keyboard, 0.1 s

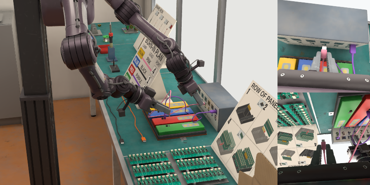R 95 759 1546, 83 53 19, -22 0 97, 11. L 247 822 1751, 50 86 11, 23 0 -97, 15. Base. Camera 917, 0 41 91, 100 1 0

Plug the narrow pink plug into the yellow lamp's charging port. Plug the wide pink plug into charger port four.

R> x11 L> d4 w1 x15
